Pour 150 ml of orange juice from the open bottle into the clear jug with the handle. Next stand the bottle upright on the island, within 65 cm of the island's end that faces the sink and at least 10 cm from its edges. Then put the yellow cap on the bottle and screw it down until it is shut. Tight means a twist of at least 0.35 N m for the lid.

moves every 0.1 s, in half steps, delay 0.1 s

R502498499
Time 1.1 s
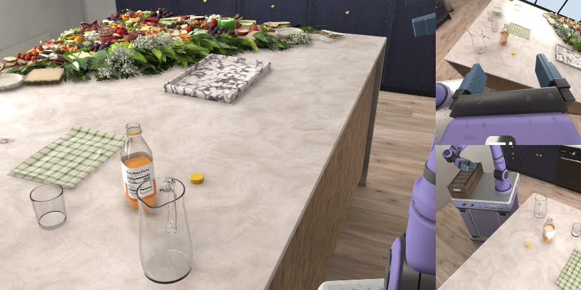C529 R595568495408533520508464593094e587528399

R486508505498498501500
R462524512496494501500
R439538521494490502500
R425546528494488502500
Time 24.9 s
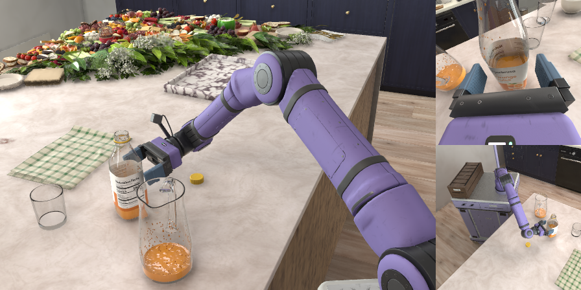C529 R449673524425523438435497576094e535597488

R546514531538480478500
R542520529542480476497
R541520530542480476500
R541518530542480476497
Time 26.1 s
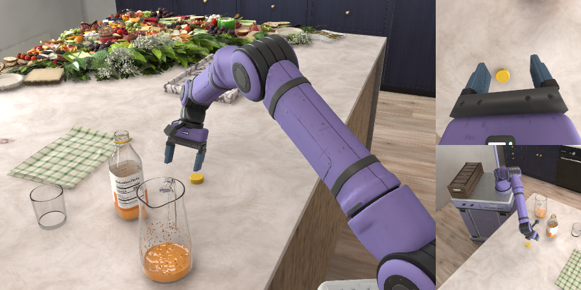C529 R478687548486597479404492527076e522588475

R539512531538482478497
R533510526532486483500
R523506518524488486500
R513502508513494491500
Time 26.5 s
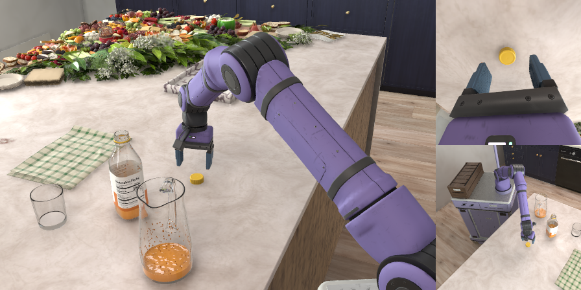C529 R483689553498600498401499516073e517586470

R506498501505498497500
R503498498
hold
hold
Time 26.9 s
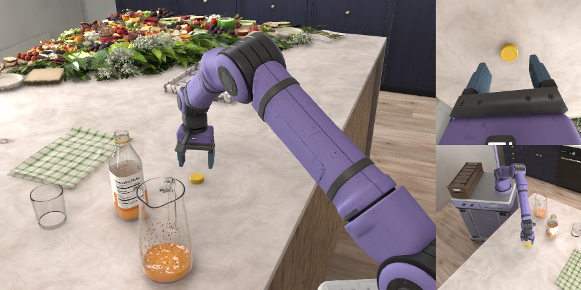C529 R484689554500600500401500515073e517586470

hold
hold
hold
hold
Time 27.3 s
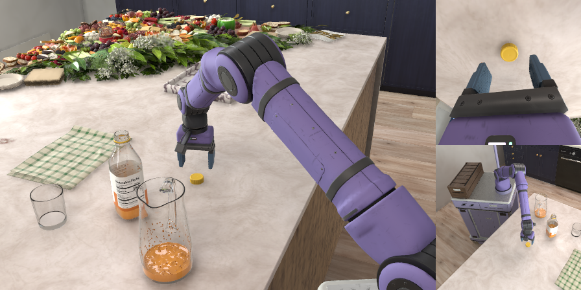C529 R484689554500600500401500515073e517586470

hold
hold
hold
R502516499500500500497
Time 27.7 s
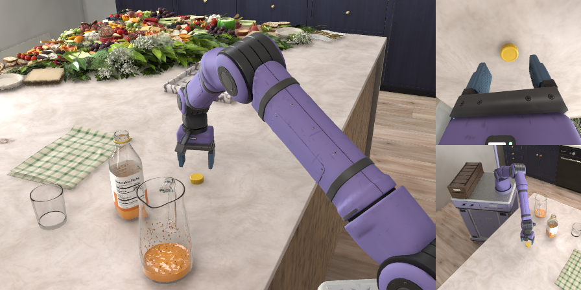C529 R484689554500600500401500515073e517586470

R502536499
R502544499500500500497
R502538499
R502530499501500502497
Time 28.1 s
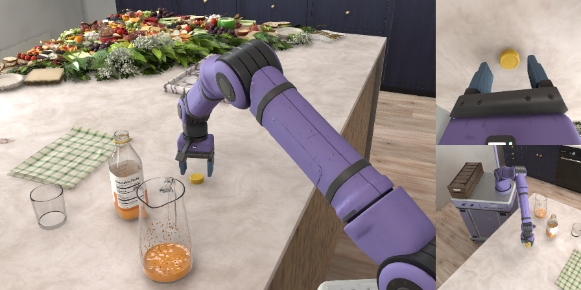C529 R484698554500600499401500515067e515590472

R502520499
R503512498500500500497
R502510496
R502502499500500500497
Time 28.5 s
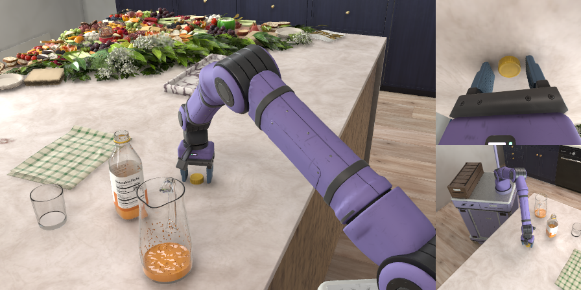C529 R484702554500600499401500515061e515593473

R502498499
hold
hold
hold
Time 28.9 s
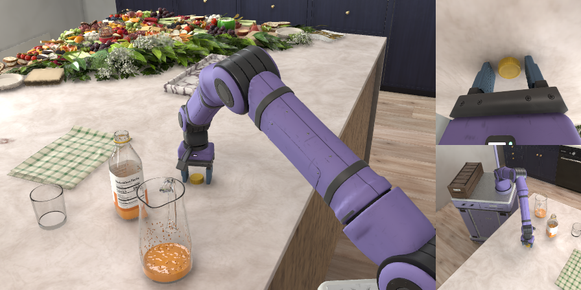C529 R484702554500600499401500515058e515593473

hold
hold
hold
hold
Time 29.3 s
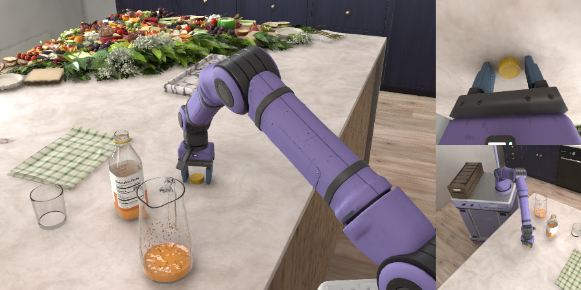C529 R484702554500600499401500515058e515593473

hold
R502498499500500500460
R502498499500500500460
R502496499500500500460
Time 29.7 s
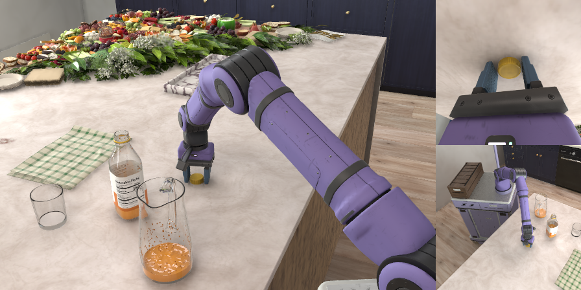C529 R484702554500600499401500515040e515593473

R500496497501500502490
R502496499501500502490
R503498498500500500490
R503498498
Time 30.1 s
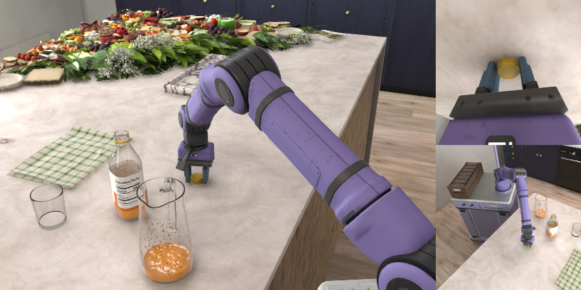C529 R484702554500600500401500515039e515593473

hold
hold
hold
hold
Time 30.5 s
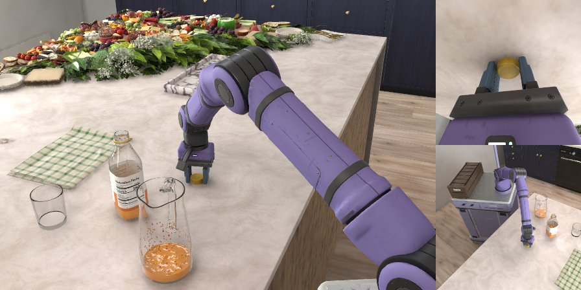C529 R484702554500600499401500515039e515593473

R502470499500494500500
R500442497502482499500
R494420492502462499500
R487410485500440500500
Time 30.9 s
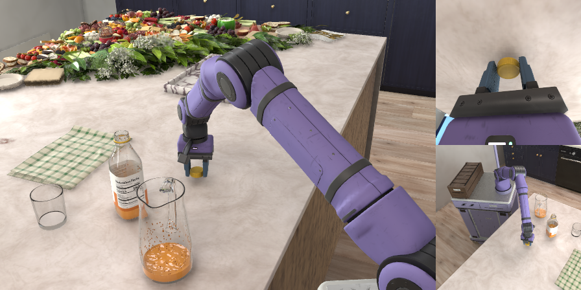C529 R483692553500600500400500500039e517587471

R481410479500424500500
R478414476500416500500
R474416474500412500500
R474414474500408500500
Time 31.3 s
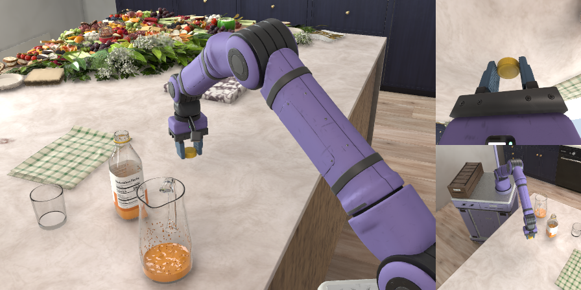C529 R478674549500600500418500443039e523576467

R473416475500408500500
R474416477500410500500
R474418474500410500500
R473420472500408500500
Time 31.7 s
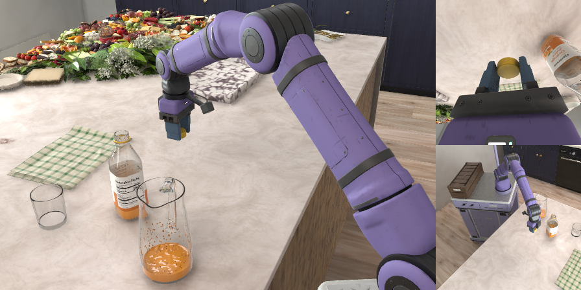C529 R471654543500600500482500402039e529568464

R471428472500410500500
R464436466502410499500
R463450465502412499500
R458460461500408500500
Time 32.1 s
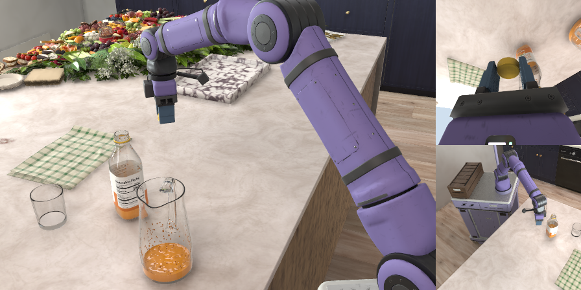C529 R464643537500600500540500408039e531565462

R457468459499410498500
R454472459500410500500
R453474457500410500500
R455480456500412500500
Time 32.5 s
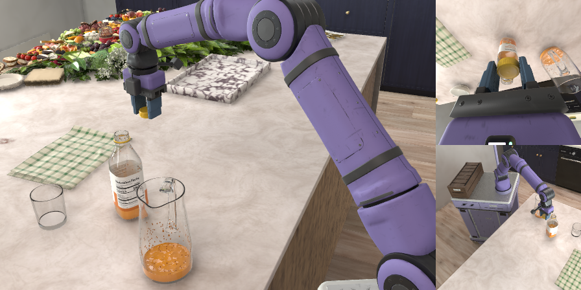C529 R454637529501600500589499454039e531565461

R452492456500414500500
R454508459500420500500
R460518464500434500500
R471518472501452502500
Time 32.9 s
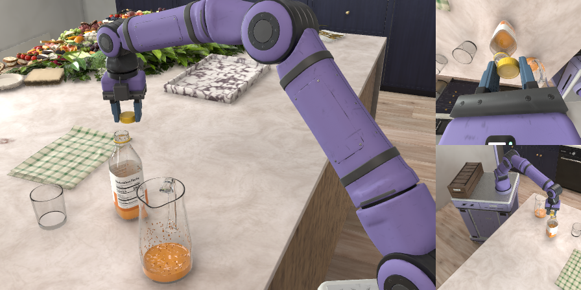C529 R444638520501600500599499511039e528567462

R487510485501476502500
R498502494500492500500
hold
hold
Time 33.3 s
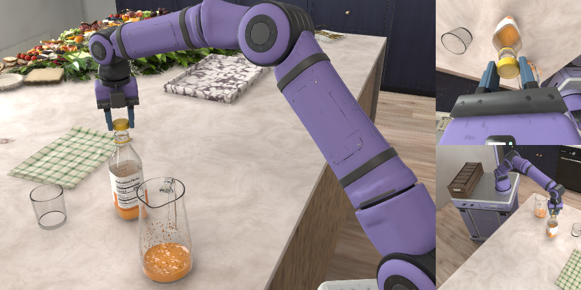C529 R442640519500600500597500522039e527568462

hold
hold
hold
hold
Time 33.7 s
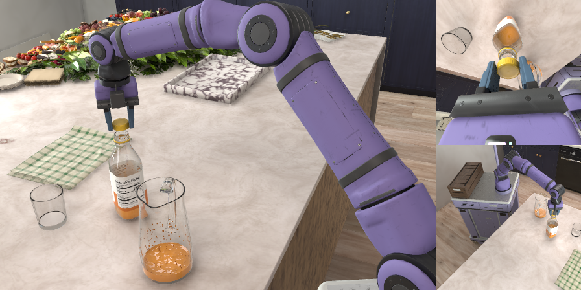C529 R442640519500600500597500522039e527568462

R501502494508500501500
R501508492515500504500
R503508491518500505500
R504508495518500505500
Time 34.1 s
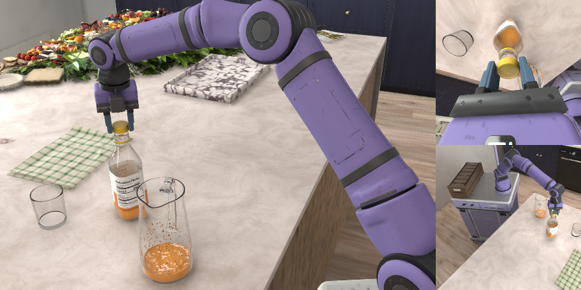C529 R441642518498600509597500522039e528564459

R502508496517500503500
R502506496514500502500
R503502500
R501500504504500502500
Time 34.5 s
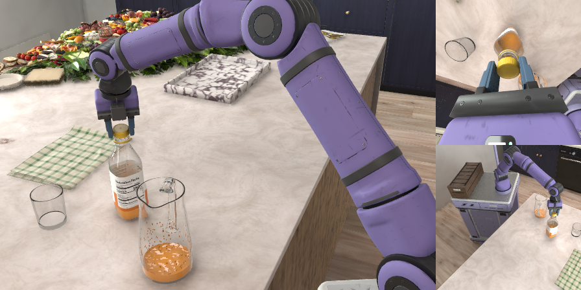C529 R442644518496598518598499522039e528562456

R500500507
R501498504500500500500
R501500502492500499500
R502500499483500497500
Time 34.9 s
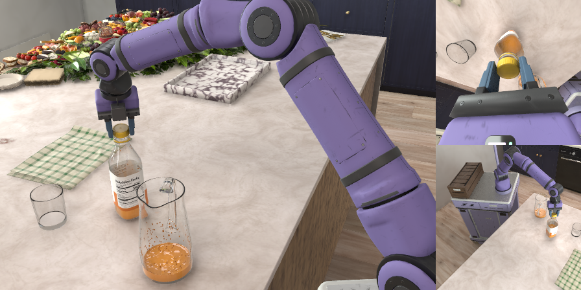C529 R441644519496599517597500522039e528563457

R503502498481500497500
R503504498479500495500
R502504496485500496500
R502506496489500498500
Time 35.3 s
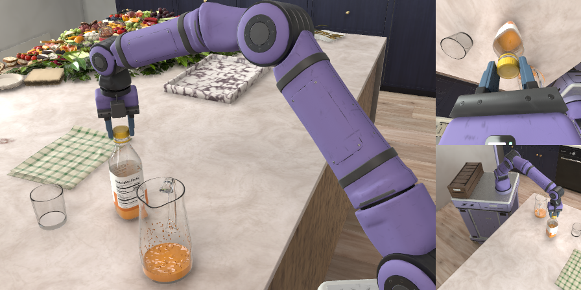C529 R441646519500600503598500522039e526569462

R504500495494500499500
R503498498
hold
hold
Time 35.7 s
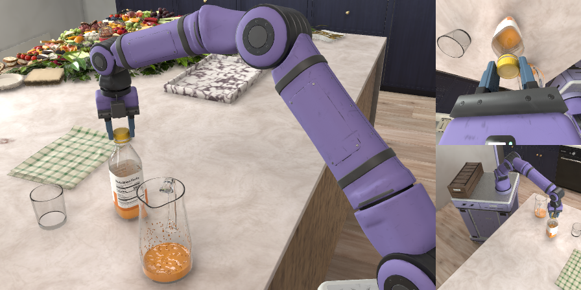C529 R441646519500600500598500522039e526569463

R503498498500506500500
R503502498500522500500
R503504498500542500500
R503508498500562500500
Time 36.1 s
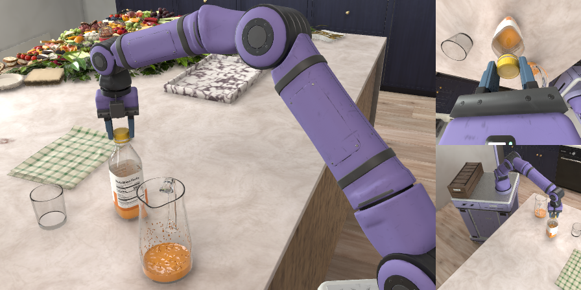C529 R441646519500600500600500506039e526569462

R502508496500576500500
R503508498500580500500
R503506498500580500500
R503506498500580500500
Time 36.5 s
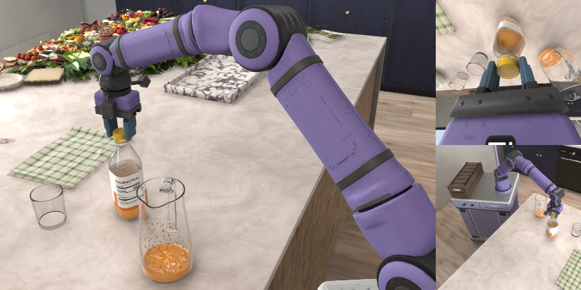C529 R441646519500600500587500451039e523568458

R502508496500580500500
R503508498500580500500
R503506498500580500500
R503508498500580500500
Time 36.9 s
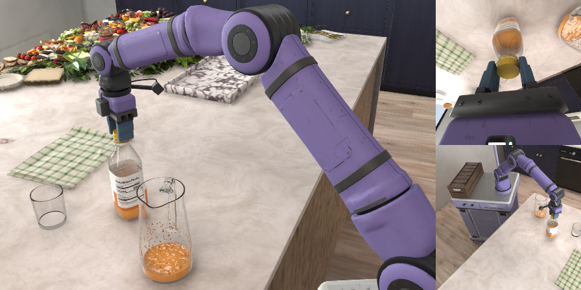C529 R441646519500600500545500411039e519568455

R503508498500580500500
R503508498500580500500
R503508498500580500500
R503508498500580500500
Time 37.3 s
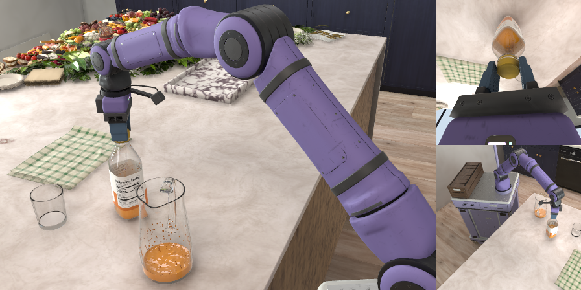C529 R441646519500600500488500401039e516567451

R503508498500580500500
R502508496500580500500
R503508498498580501500
R503508498498580501500
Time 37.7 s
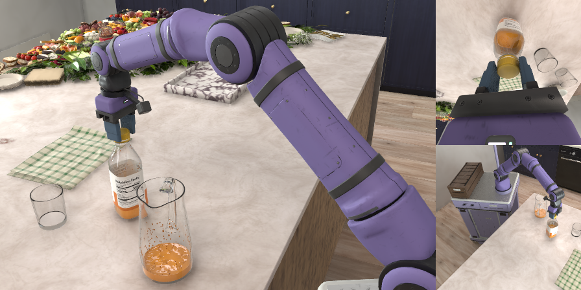C529 R441647519500600500434500425039e513568448

R502510496500578500500
R502508496500580500500
R503508498498580501500
R503510498498582501500
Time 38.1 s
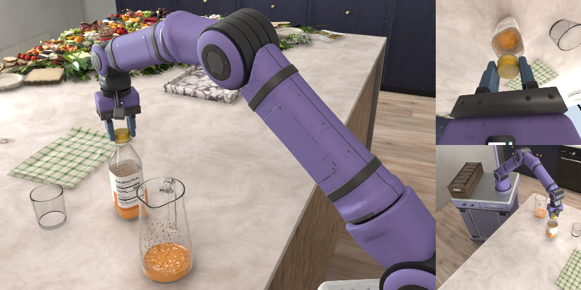C529 R441647519500600500404500473039e509568444

R502510496500580500500
R502508496500572500500
R503508498500562500500
R503508498500540500500
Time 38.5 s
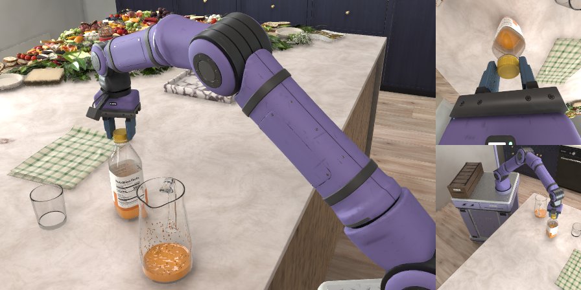C529 R441647519500600500404500526039e506570441

R503508498500516500500
hold
hold
hold
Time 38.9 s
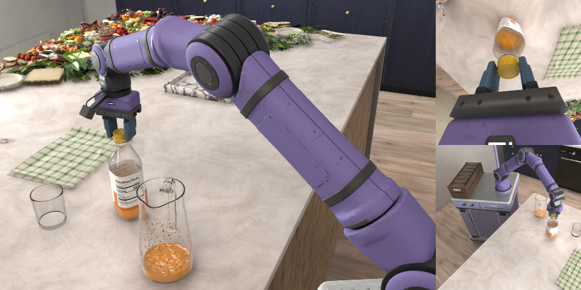C529 R441647519500600500406500533039e506570441

R503512498500514500500
R503518498500528500500
R502524496500536500500
R502530496500536500500
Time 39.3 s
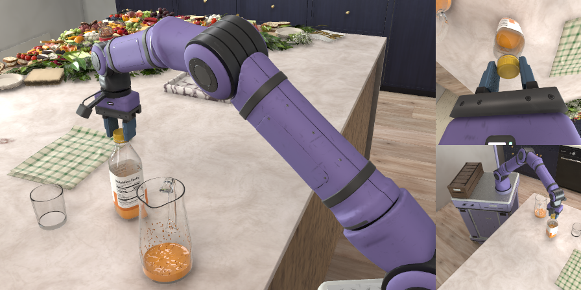C529 R441647519500600500413500549039e504570440

R503536498500536500500
R503540498500536500500
R503542498500538500500
R503544498500538500500
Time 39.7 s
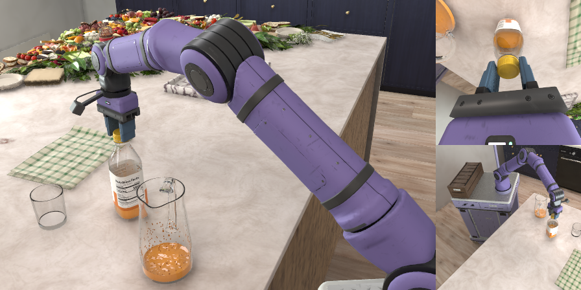C529 R441647519500600500429500570039e503571438

R503544498500538500500
R503544498500536500500
R503544498500536500500
R503544498500538500500
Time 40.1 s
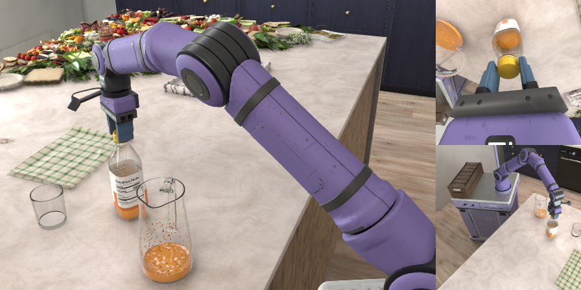C529 R441647519500600500450500587039e501572437

R503546498500538500500
R503546498500538500500
R502544496500538500500
R504544495499538498500
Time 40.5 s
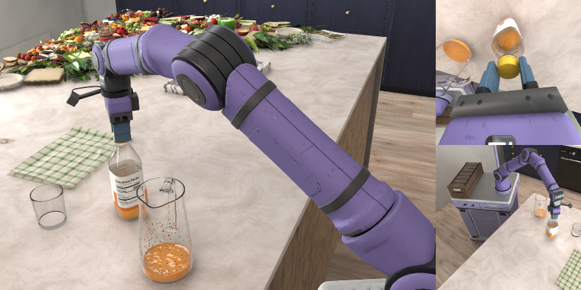C529 R441647519500600501476499597039e499573435

R505544497499538498500
R502546496500538500500
R501544494498538501500
R499544496497538500500
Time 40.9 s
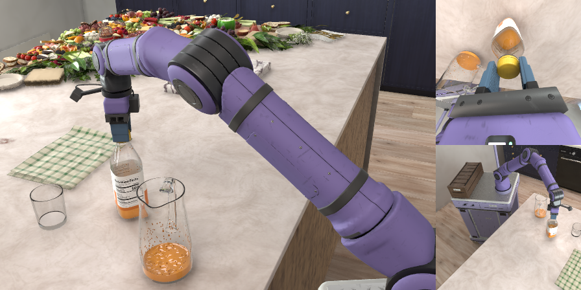C529 R442647519500600501502499600039e498574434

R501500502500488500500
hold
R503500500
hold
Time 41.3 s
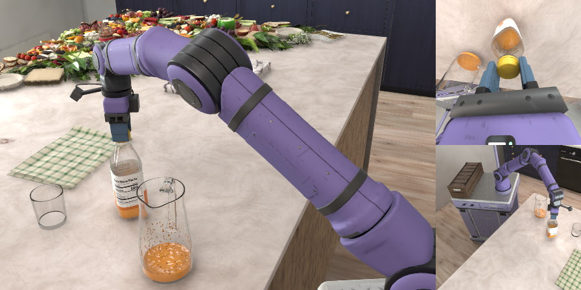C529 R441647519500600501496499600039e498574434

hold
hold
hold
hold
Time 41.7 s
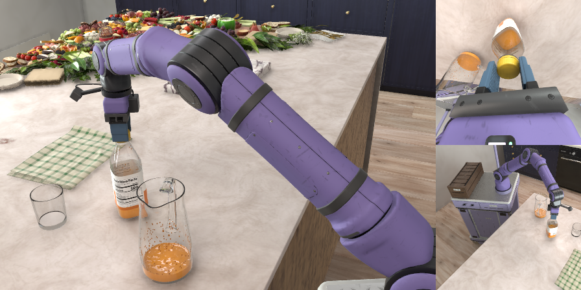C529 R441647519500600501496499600039e499573434

hold
hold
hold
hold
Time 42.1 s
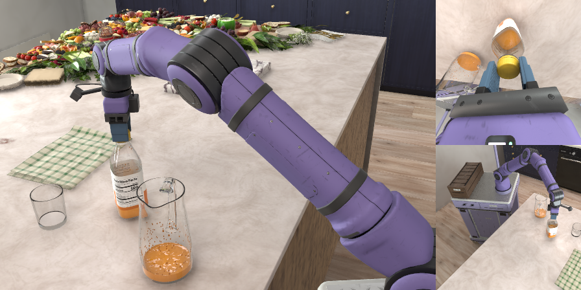C529 R441647519499600501496499600039e499573434

hold
hold
R503496498
hold
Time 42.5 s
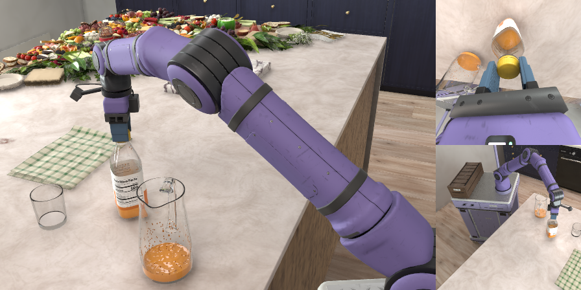C529 R441647519500600501496499600039e499573434

hold
hold
R502496499500500500531
hold
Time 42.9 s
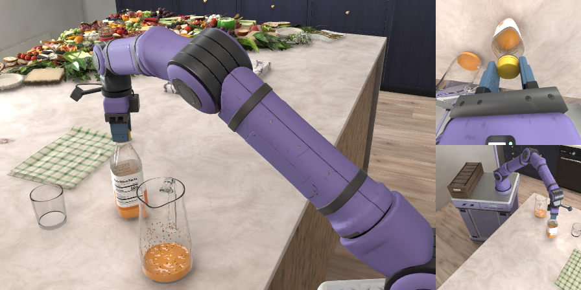C529 R441647519500600501496499600043e499573434

hold
R502496496
hold
hold
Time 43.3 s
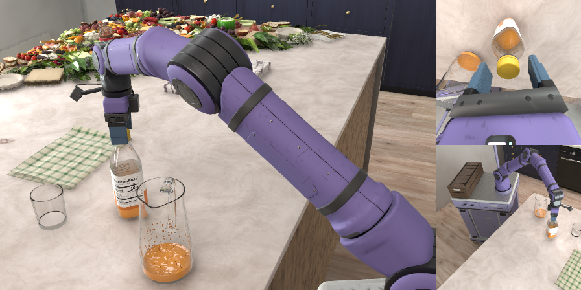C529 R441647519500600500496500600070e499573434

hold
R503476498
R505452497502500499506
R510432490
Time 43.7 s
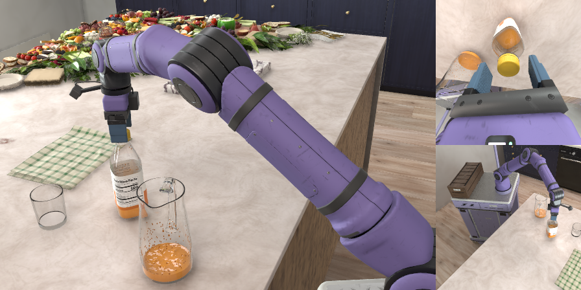C529 R442641519500600501496499600076e500572434

R519426482500500500518
R531428474
R534440469500500500506
R531454471
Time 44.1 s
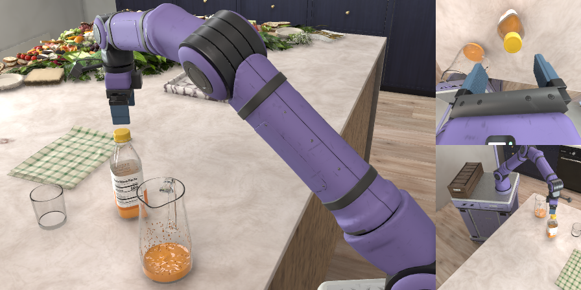C529 R446628515500600501496499600094e505563428

R526464477
R515478487
R505492494
hold
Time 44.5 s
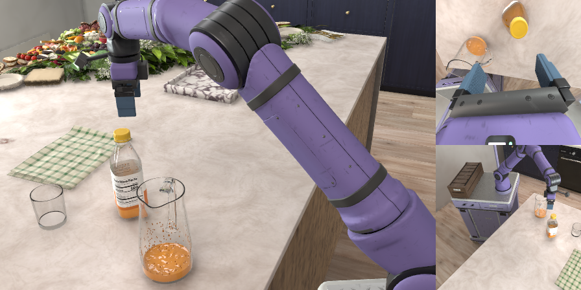C529 R450624512500600501496499600094e508560425

hold
hold
hold
hold
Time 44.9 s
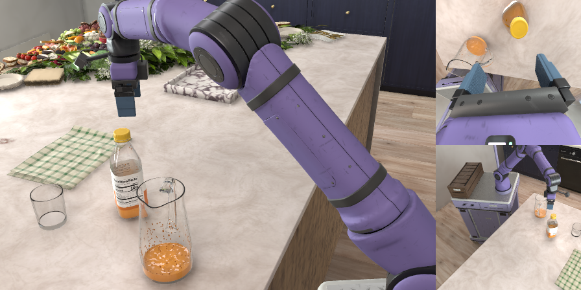C529 R450624512500600501496499600094e508560425

hold
hold
hold
hold
